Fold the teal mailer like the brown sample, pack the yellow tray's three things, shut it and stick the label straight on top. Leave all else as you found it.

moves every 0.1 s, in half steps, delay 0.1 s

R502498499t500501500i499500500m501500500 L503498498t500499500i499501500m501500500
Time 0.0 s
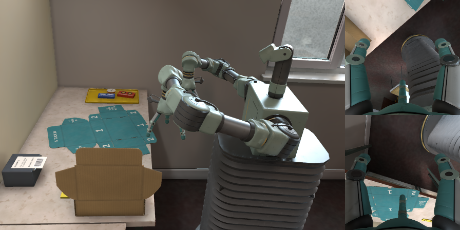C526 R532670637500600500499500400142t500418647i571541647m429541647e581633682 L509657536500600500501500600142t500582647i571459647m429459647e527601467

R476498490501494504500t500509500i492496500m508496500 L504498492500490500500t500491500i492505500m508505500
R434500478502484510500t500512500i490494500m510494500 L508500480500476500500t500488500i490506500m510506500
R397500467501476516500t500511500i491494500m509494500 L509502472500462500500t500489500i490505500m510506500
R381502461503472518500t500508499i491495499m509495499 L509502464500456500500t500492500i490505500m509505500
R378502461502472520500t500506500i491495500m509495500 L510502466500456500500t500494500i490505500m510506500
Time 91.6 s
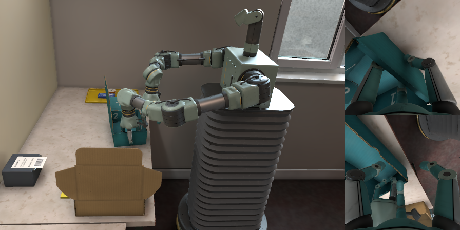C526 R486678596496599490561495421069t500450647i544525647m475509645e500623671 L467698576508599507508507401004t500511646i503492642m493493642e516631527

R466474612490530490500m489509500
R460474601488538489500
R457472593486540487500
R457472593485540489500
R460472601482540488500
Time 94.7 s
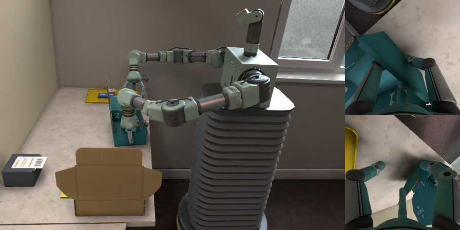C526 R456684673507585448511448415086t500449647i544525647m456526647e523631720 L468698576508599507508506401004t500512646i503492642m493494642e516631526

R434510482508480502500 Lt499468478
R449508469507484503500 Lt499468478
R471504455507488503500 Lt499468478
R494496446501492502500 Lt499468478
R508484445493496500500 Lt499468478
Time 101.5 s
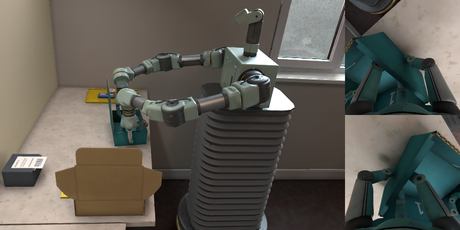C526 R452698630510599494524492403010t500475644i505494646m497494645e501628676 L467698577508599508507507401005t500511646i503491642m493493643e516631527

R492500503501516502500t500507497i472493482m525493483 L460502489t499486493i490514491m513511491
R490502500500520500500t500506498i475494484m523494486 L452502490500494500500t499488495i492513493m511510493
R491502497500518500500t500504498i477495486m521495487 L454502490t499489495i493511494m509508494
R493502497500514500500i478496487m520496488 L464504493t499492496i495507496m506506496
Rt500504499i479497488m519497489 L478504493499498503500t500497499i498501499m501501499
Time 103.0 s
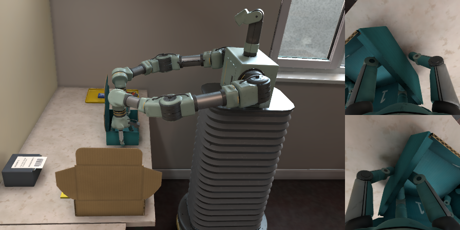C526 R449698629509599493510493401012t500472644i506495647m496495647e501629674 L457699576508599508511507401032t500524646i519488646m478487646e514630536

hold
Li501500500
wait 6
L506496498
hold
hold
hold
L504494502498498504500
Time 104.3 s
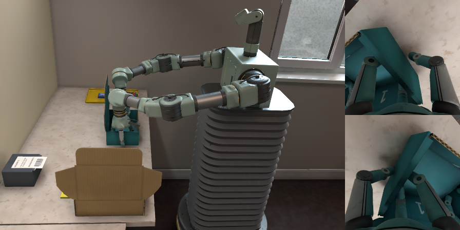C526 R449698629509599493510493401012t500472644i506495647m496495647e501629674 L457699576508599508511507401032t500524646i521488646m479488646e514630536

L505492504494498509500
L503490505492496513500
L503484505494496512500
L503458505496496508500
L504426502
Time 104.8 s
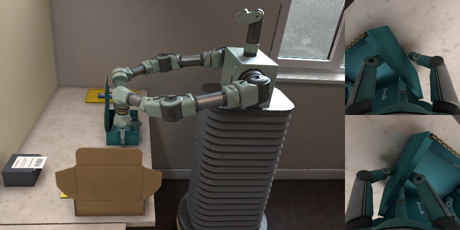C526 R449698629509599493510493401012t500472644i506495647m496495647e501629674 L457697576501600504513504401032t500524646i521488646m479488646e514629533

L503404501
L502402496t500502500i502499500m498499500
L503432483497500499500
L504468471493500500500
L505500472
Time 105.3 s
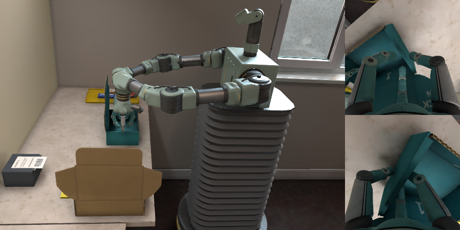C526 R449698629509599493510492401012t500472644i506495647m496495647e501629674 L457680574500600502514502401036t500526646i522487646m478487646e513618529

L504516485
L502524496499500498500
L503528501
L503526501
R503500501500498500500 L503532498m500500501
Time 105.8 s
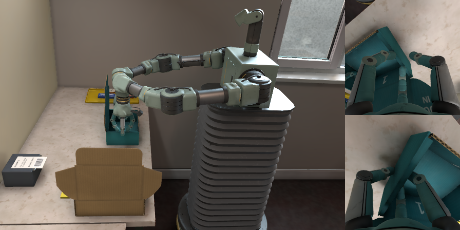C526 R449698629509599493510493401012t500472644i506495647m496495647e501629674 L457683573500600500514500401036t500526646i523488645m477488646e513620529

R504500499500486500500 L503542498
R504502499502472499500 L502548496i500498502
R504502499502462499500 L504548495
R503502501502460499500 L505548494i499496504m500496503
R502500499499472498500 Li499495504
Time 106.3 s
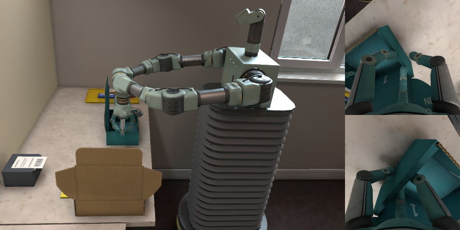C526 R450698630510599496530493405012t500472644i505496647m495495647e501628672 L457684573499600502514502401035t500526646i524490644m478490644e513621530

Li499494505m500495504
Li499493505m500494504
Lm500493505
Li498492505
L506544491i498491506m499492505
L507522493i498490505
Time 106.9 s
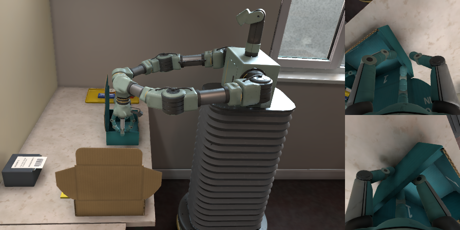C526 R450698630511599496536492407011t500472644i505496647m495495647e500628671 L457683573499600502514502401035t500526646i524490645m478490645e513621530

L507498493i498490505m498491504
L507480495
L507468503497502499500t500503500i502491502m496493501
L517468527499514503500t500511500i512491500m489494499
L528478551502526503500t500519500i518495497m484495497
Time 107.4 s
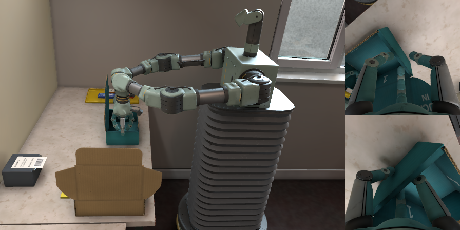C526 R450698629511599496535492407011t500473644i505496647m495495647e500627672 L457681572500600500514500401041t500526646i522480650m476481650e513618529

L535490568503534505500t500519500i518496497m483495498
L535494571503538505500t500513500i512499497m489497498
L535496571503538505500
L536498573505538504500i503500499
L536498573505538504500m499500500
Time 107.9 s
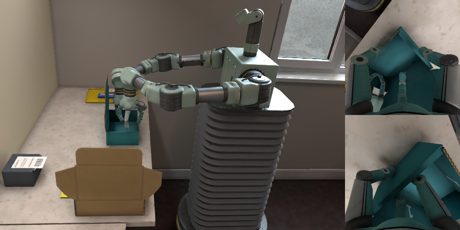C526 R450698630511599496535492407011t500472644i505496647m495495647e500627672 L464678586497600502489502401080t500548647i541476647m459476647e513617532

L536498573505538504500
L536498573503538505500
L531498573503536505500
L521500583504528502500
L509502594503518501500
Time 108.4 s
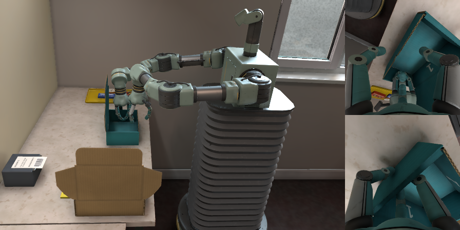C526 R450698630511599496535492407011t500472644i505496647m495495647e500627672 L471678603495600507460504408082t500549647i542476646m458476647e511617539

L497504604
L490506602
L493508571498500501500
L498512533496500501500
L502512506496500501500
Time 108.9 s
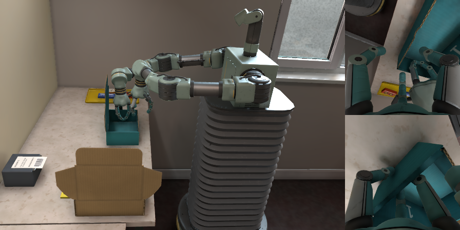C526 R450698630511599496536492407011t500473644i505496648m495495647e501627672 L471680624496600508453505412082t500549647i542476646m458476647e510618559

L502514496496500501500
L503516493493500500500
L506520491491500497500
L508524490489500495500
L510530483488500494500
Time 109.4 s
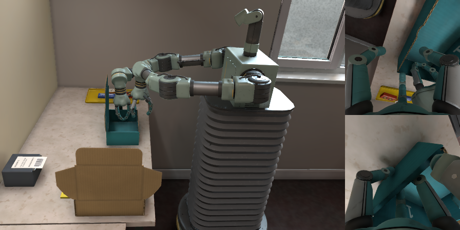C526 R450698630511599496536492407011t500473644i505496648m495495647e501627672 L471683624496600502453500412083t500549647i542476646m457476646e511619564

L511538480485500493500
L511544478483498490500
L509544482m505503503
Lm506504505
L511542488486500490500m507506506
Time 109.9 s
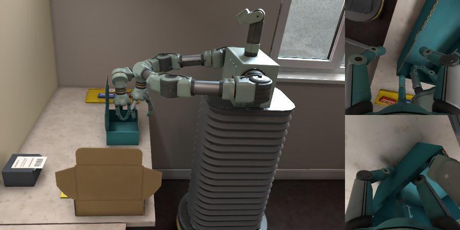C526 R450698630510599496536493407011t500473644i505496648m495495647e501628672 L471684622497600499453498412086t500549647i542476646m453471643e511619564

L511542488m507508506
Lm508509507
L510540490m509510506
L508532494487498492500m510511506
L506522498494498495500m510511506
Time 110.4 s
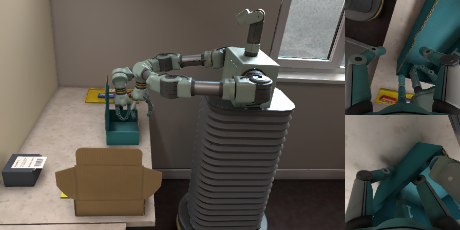C526 R450698630511599496536493407011t500473644i505496648m495495647e500628672 L471684622496600501453499412086t500549647i542476646m454471645e511619563

L504512499498500497500m510511505
L504500502499500498500m509511503
L504488499502500499500
Rt500502500i483495490m517497490 L505474489504500499500t500505500i504497500m501506500
Rt500502501i491499494m510501494 L510468454506500501500t500512500i510494500m489494498
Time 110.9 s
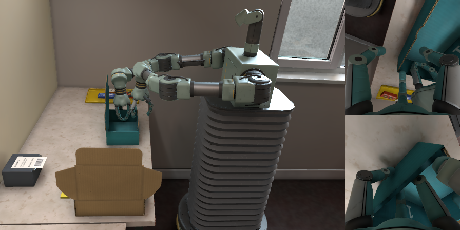C526 R450698630511599496536492407011t500473644i505496648m495495647e501627672 L471683624495600505453502412078t500549647i542476646m462480650e511619560

Rt500503502i505507498m495510498 L514470415503502501500m485488497
Rt500503502i515513499m486515499 L509480401498514501500m488489497
Ri515513500m485513500 L501484414494528502500m493493498
R504498499499506503500t500502501m488509501 L492488440492538503500
R502498503502512506500 L486492459492542506500
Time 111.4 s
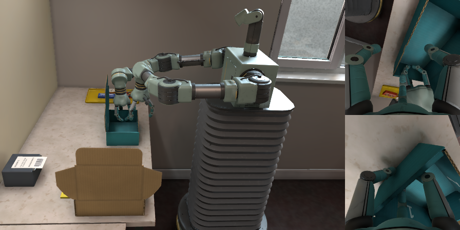C526 R450698630511599496535493407026t500475646i517508647m483509646e501627673 L472678607494600506444502418105t500561647i552470647m448470647e511615542

R503498505500518507500 L483494473492542506500
R503496505500518507500 L481494477490542507500
R503496505500520507500 L482494478492542506500
R503494505501518509500 L484496480492542506500
R503496505501518509500 L482496481492542506500
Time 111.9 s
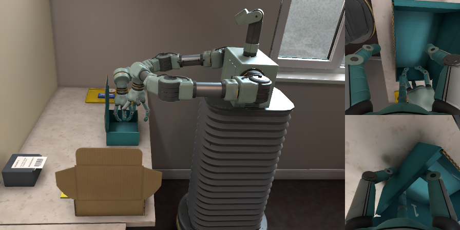C526 R450698631505600496523495403031t500477647i521511647m479512647e502628678 L467677601492600502420495441105t500561647i552470647m448470647e511611540

R502490503500518507500t500499500 L481494484490542507500
R502460503501512504500e500492507 L483496483490542507500
R501422502501506502500 L483496483492542506500
R502396499 L483496483492542506500
R503396498 L483494483492540506500
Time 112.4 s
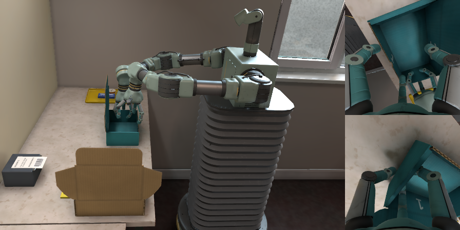C526 R449692632500600496514496401032t500476647i521511647m479512647e502626681 L463677598488599499406488468105t500561647i552470647m448470647e511608541

R504428499 L489496488493528505500
R504464499
hold
hold
hold
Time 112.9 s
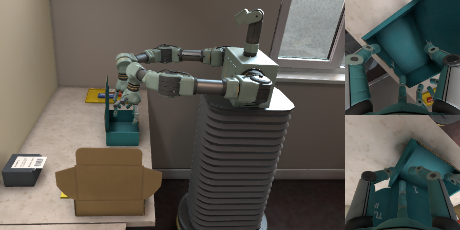C526 R449678632500600496514496401032t500476647i521511647m479512647e501618682 L460676595485599498402485487105t500561647i552470647m448470647e511607541

L503496498
hold
R503496501
L503496498
hold
R504498499
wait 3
R501482512490500500500t500492500i507505500m493504500 L502508492
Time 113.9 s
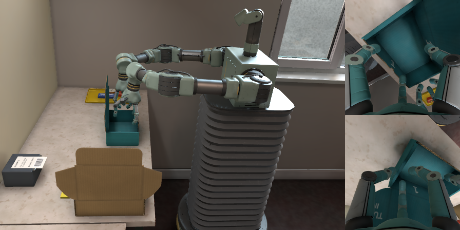C526 R450678632500600496514496401032t500476647i521511647m479512647e501618682 L460676595485599498402485486105t500561647i552470647m448470647e511607540

R500466522481502501500t500484500i514509500m486508500 L499518488
R499456530474502501500t500477500i520512500m479512500 L500528490500498500500
R499454530471502501500t500479500i520511500m480512500 L502532496
R499456530470502499500 L503534498
R498456528471502501500 L503534498e501540504
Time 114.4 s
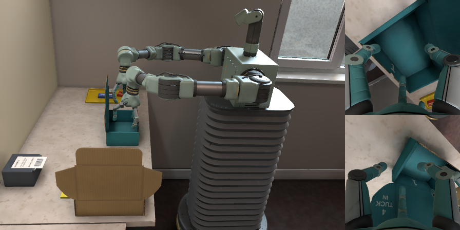C526 R449671637500598480512480403081t500451647i541524647m459524647e504618691 L460681594485599497402485486105t500561647i552470647m448470647e511610540

R498456528471502501500 L503536498e502538503
R498456528471502501500 L502536499
R496452529471502501500 L502534499
R492452530471502501500 L503534501
R486448532471504501500 L503534498
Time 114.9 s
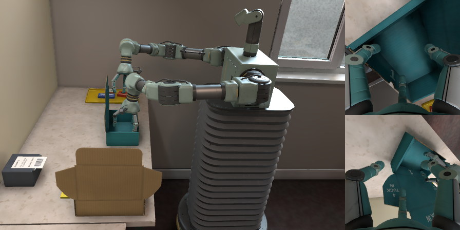C526 R448661643499591459511459409089t500448647i546526647m454527647e508619702 L460690594485599497402485485105t500561647i552470647m448470647e511616540

R477444530473506499500 L503534498
R469440529476508497500 L503532498
R460438523479510498500 L503532498
R454442508481510496500 L503530498
R450452488482512495500 L503532498
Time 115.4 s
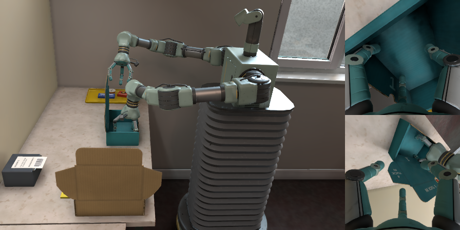C526 R440649649497581442506442419090t500448647i546526647m454527647e509616704 L460698594485599497402485485105t500561647i552470647m448470647e511622541

R455470460485510493500 L502530499
R466486444491508494500 L503532498
R480498453495506496500 L503532498
R490502475 L504532495i500500501
Lm498500501
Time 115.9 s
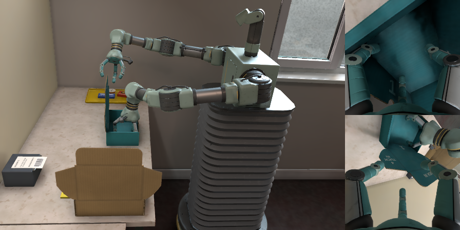C526 R432644641497576435498435424090t500448647i546526647m454527647e503611690 L460700594486599498402486485105t500561647i553470645m448470646e512624543

hold
Li500499502
L504530495m497500501
Li499499503
R501498497 Lm496500502
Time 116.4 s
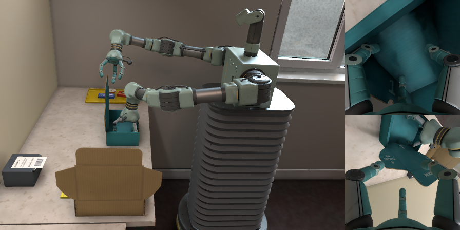C526 R432644641496575434498434425090t500448647i546526647m454527647e503611689 L460700594487599498402487486105t500561647i553470646m449470646e511624543

R499500496 L504530495499500506500
hold
L504532495m495499501
Lm495499501
Li499499502
Lm494499501
R503500486
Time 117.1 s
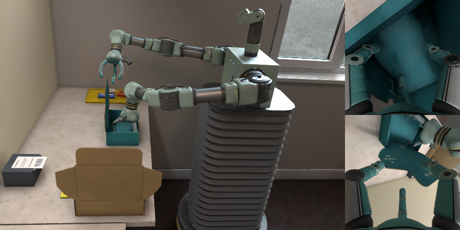C526 R432644641496575434498434425090t500448647i546526647m454527647e502611689 L460700594487599498402487486105t500561647i553470647m449470647e511624543

R508500465
R512502443
R515502434 Lm493499500
R515502431 Li500498501
R516502433
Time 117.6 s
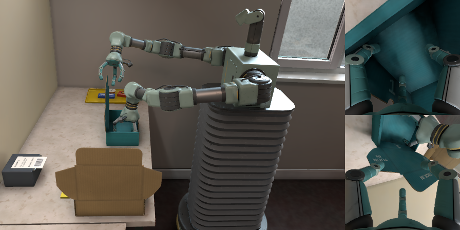C526 R433644631496576435498435424090t500448647i546526647m454527647e502613688 L460700594487599498402487486105t500561647i553470647m448470647e511624543

R516502433
R514504432 Lm493499501
R513502445500496507500
R509504467500488517500
R506504488499480530500 Lm492499500
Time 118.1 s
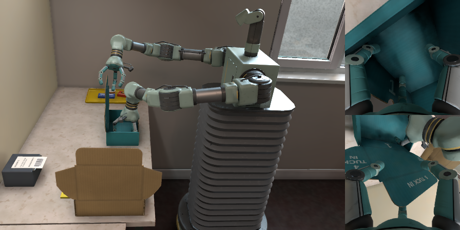C526 R436645617495576435501435424090t500448647i546526647m454527647e501616684 L460700594487599498402487486105t500561647i552469647m448470647e511624543

R504504499500476534500 Li501499501
R504504502498476536500
R506504501498478536500 Lm492498500
R506506501498478536500
R507506503498478536500
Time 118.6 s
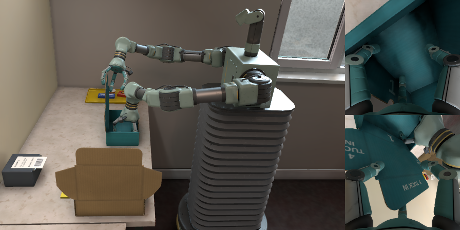C526 R437646617487573433531438427090t500448647i546526647m454527647e503621690 L460700594487599498402487486105t500561647i552469647m448470647e511624543

R508508502498478536500 Lm491498500
R511508502498478536500 Li502499501
R512510504499478537500t500499500
R512510504499476537500m504501500 Li502499500
R511510502503472537500
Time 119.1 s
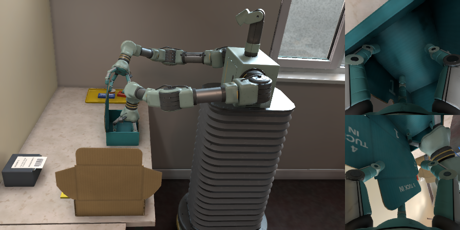C526 R440648618479568429557450435092t500449647i546526647m448525646e507627697 L460700594487599498402487486105t500561647i552469647m448470647e511624543

R510510500507470534500t500496499m508501500 Lm490498499
R508508502513468532500t500495500m510500501
R508510504517470532500m513501500 Lm490496499
R507510503523470530500t500492500m515502500 Li502499502
R505512504528472529500t500491500m516503500 Lm490495500
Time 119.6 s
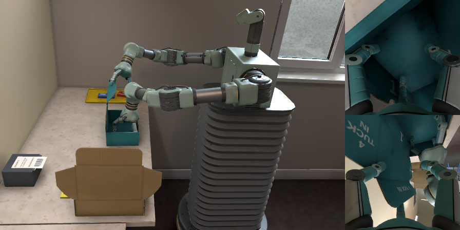C526 R442651620478569431580473447090t500452646i546526647m446522646e509628701 L459700594486599498402486486105t500561647i553469646m448472646e511624543

R504512502531476527500t500490500m516504500
R503512501535480527500t500489500m516506500 Lm490494500
R502512499537484525500t500488500m516507500 Lm489494500
R502516499540490523500t500487500m516507500
R501518497541496520500t500489500m514507500 Li503499502m489493500
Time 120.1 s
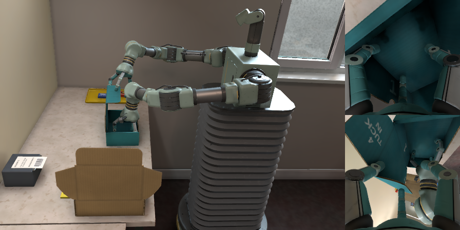C526 R443654621474579445589498454089t500448646i546526647m455525646e508623700 L459700594486599498402486486105t500561647i552469646m447471646e511624543

R498520497541504520500m511505500
R497520495538510520500m508504501
R495520493536516521500t500497500m504501501 Lm490493499
R496516491527516518500t500499500m501500501 Li504499501m492493499
R497510492517512510500t500501500m499499500
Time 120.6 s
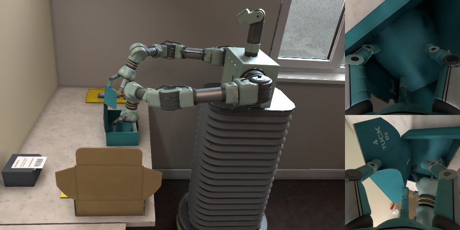C526 R443658620459586470585524453091t500441647i546526647m464532647e506617696 L459700594487599498402486486109t500561647i553470647m443468647e511624543

R506492505t500504500m496498500 Li503499501m496496499
R526472523t500506500m492496500
R534452542501500502500m492496500 Lm499499500
R528440551m494497500 Lm500499500
R512442560m496499500 Lm501500501
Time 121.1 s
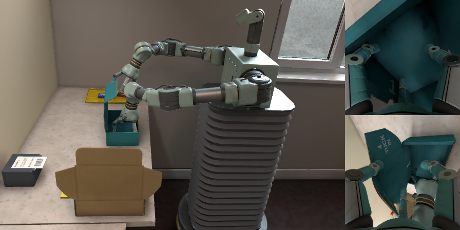C526 R446653625454586476582530451089t500446647i546526647m457527647e506613698 L459700594487599497402487485111t500561647i554470647m442466646e511624544

R499456569 Lm502500501
R493472578 Li501498501m503500501
R488484584 Lm504501502
R486490585 Lm505501502
R486494585 Lm506502502
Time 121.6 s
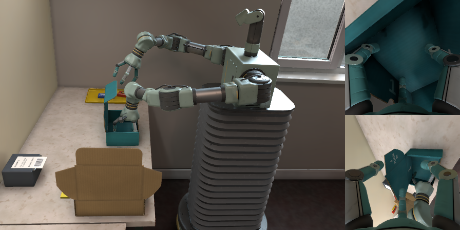C526 R446646642454586476582530451090t500446647i546526647m454526647e513609710 L459700595487599498402487486110t500561647i554470646m442467646e511624544

R489496568 Li500498502
R493498539 Li499498502m507503502
Lm508503502
R499498498 Li498497502m508504502
Lm509504502
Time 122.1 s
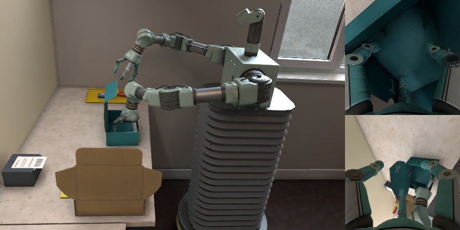C526 R444645653455586476582530451090t500446647i546526647m454526647e518609717 L460700595487599498402487486110t500561647i555470647m443467646e511624544

Li497497501m510504502
Lm511505502
R496504498501498497500t500504500i497499500m503498500 Li497496501m512505502
R479528498500490490500t500512500i490495500m510494500 Li496496501
R459558497500480483500t500512500 Lm513506502
R446580496501474477500t500512500i490494500m510494500 Li495496502m514506502
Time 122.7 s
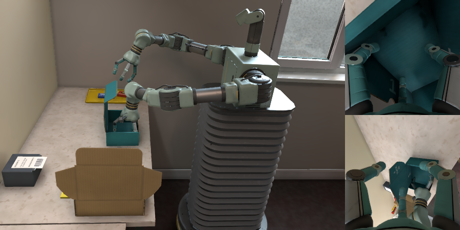C526 R442648653458587475585527454078t500454647i541524647m459523647e517609716 L460700595487599498402486486110t500561647i555470646m443468646e511624544

R442586497501472477500t500511500i489494500m510494500
R442582497501474477500t500504500i495497499m505497499 Li494496502m515507502
R445578494502474479500t500502500i497498500 Lm516507502
R458566478502478482500t500502499i497498499m503498499 Li493496502
R472550453501482487500t500507498i492495498m508496498 Li492495502m517508502
